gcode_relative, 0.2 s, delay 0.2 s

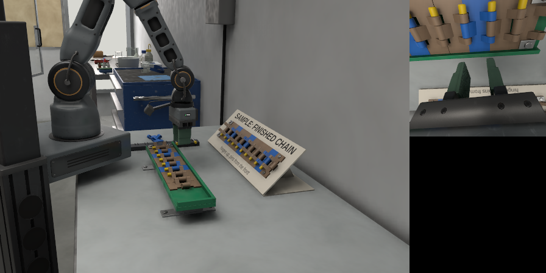R 279 -226 105, 0 0 -100, 46 89 0, 30. Base. Camera -567 -982 459, 75 59 -29, 62 -78 2

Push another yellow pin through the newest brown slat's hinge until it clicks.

G91 G1 X35.5 Y37.2 Z-6.6 A0.1 B-0.2 C22.0 S30.5
